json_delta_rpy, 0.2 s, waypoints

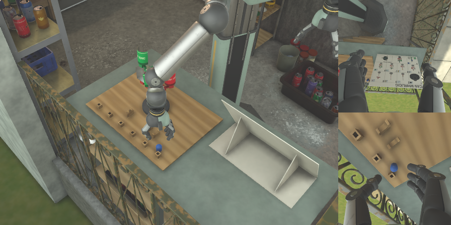R 394 -655 103, 0 1 -100, 15 99 1, 59, tips 0 -39 145, 23 37 146, 0 37 147, -23 37 146. L 482 -48 448, 0 0 -100, 93 37 0, 126, tips 0 76 145, 23 -74 147, 0 -74 147, -23 -74 147. Camera 1229 -950 1232, -62 25 -75, 38 92 0

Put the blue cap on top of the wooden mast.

{"right": {"position": {"x": 5.7, "y": -0.9, "z": -28.6}, "rotation": {"roll": -0.1, "pitch": -0.3, "yaw": -0.1}, "grip": 0.47, "thumb": {"thumb_x": 0.0, "thumb_y": 0.1, "thumb_z": 0.1}, "middle": {"middle_x": 0.0, "middle_y": 0.3, "middle_z": 0.0}, "ring": {"ring_x": 0.0, "ring_y": 0.3, "ring_z": 0.0}}, "left": {"position": {"x": 0.1, "y": -0.2, "z": -0.2}, "rotation": {"roll": 0.0, "pitch": 0.0, "yaw": 0.1}}}
